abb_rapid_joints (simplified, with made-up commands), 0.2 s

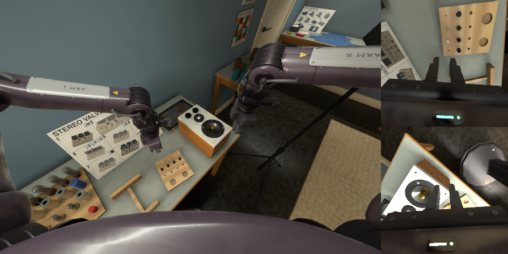R joints 125 42 -122 112 -74 20 66, 453 -193 1081, 0 0 -100, -100 0 0, 18. L joints 111 36 -125 115 -64 7 98, 419 155 976, -1 0 -100, -92 -39 0, 21. Torso joints 804. Base. Head 0 52. Camera 131 -1 1508, 61 0 -79, 0 -100 0
T_ROB_R: MoveAbsJ [124.7,42.0,-121.9,111.9,-73.6,20.5,65.5], v10, fine, tool0;
T_ROB_R: g_MoveTo 18.0;
T_ROB_L: MoveAbsJ [111.4,36.3,-124.7,115.0,-63.7,6.8,97.7], v10, fine, tool0;
T_ROB_L: g_MoveTo 21.0;
Set_torso [803.6];
Set_base [0.0,0.0,0.0];
Set_head [0.0,51.9];

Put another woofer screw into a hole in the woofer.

T_ROB_R: MoveAbsJ [127.5,44.3,-122.1,116.1,-74.7,21.8,66.9], v150, fine, tool0;
T_ROB_L: MoveAbsJ [104.7,33.1,-125.5,112.0,-60.4,1.4,105.7], v300, fine, tool0;
Set_base [-0.1,0.0,0.0];
Set_head [-0.2,51.8];
